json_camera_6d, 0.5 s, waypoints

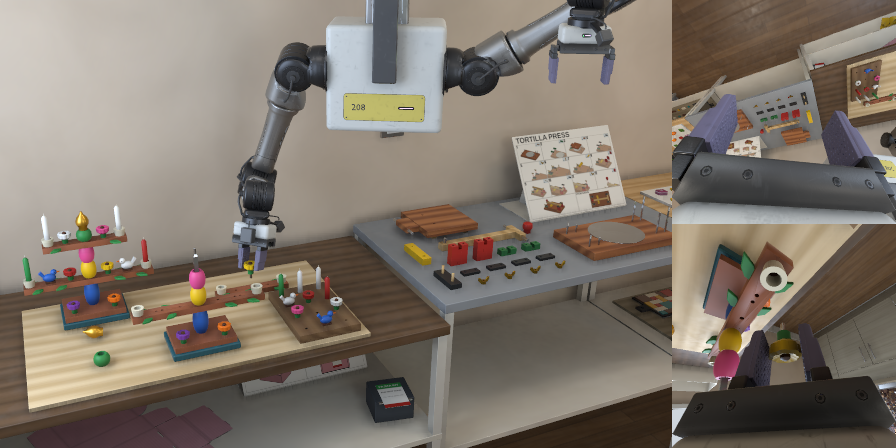R -211 100 1877, -11 99 8, 93 13 -33, 33. L 500 -303 1551, 0 92 39, -99 -4 10, 94. Base. Camera 1037, 0 -92 -39
{"right": {"position": [-0.211, 0.100, 1.877], "rotation": [0.340, -0.039, 0.940, 0.934, 0.135, -0.332], "gripper": 0.033}, "left": {"position": [0.500, -0.303, 1.551], "rotation": [-0.111, 0.383, -0.917, -0.994, -0.042, 0.102], "gripper": 0.094}, "base": [0.000, 0.000, 0.000]}

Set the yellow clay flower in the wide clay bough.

{"right": {"position": [-0.273, 0.133, 1.880], "rotation": [0.788, 0.104, 0.607, 0.551, 0.320, -0.771], "gripper": 0.029}, "left": {"position": [0.500, -0.304, 1.551], "rotation": [-0.111, 0.383, -0.917, -0.994, -0.042, 0.102], "gripper": 0.094}, "base": [0.000, 0.000, 0.000]}
